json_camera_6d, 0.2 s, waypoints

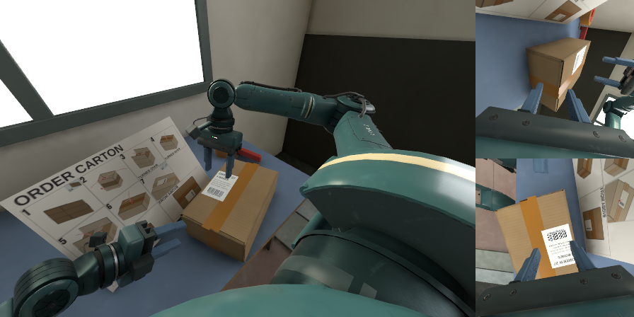R -56 32 493, -9 88 46, -89 -28 36, 58. L -146 184 412, 61 -2 79, 33 -90 -27, 46. Base. Head -44 39. Camera 525, 0 -78 -62
{"right": {"position": [-0.056, 0.032, 0.493], "rotation": [-0.446, 0.377, -0.812, -0.890, -0.283, 0.358], "gripper": 0.058}, "left": {"position": [-0.146, 0.184, 0.412], "rotation": [-0.720, -0.429, 0.546, 0.330, -0.903, -0.275], "gripper": 0.046}, "base": [0.000, 0.000, 0.000], "head": [-0.762, 0.674]}

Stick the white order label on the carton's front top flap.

{"right": {"position": [-0.026, 0.005, 0.517], "rotation": [-0.434, 0.380, -0.817, -0.896, -0.278, 0.347], "gripper": 0.080}, "left": {"position": [-0.150, 0.170, 0.388], "rotation": [-0.715, -0.419, 0.559, 0.319, -0.908, -0.272], "gripper": 0.070}, "base": [0.000, 0.000, 0.000], "head": [-0.760, 0.674]}
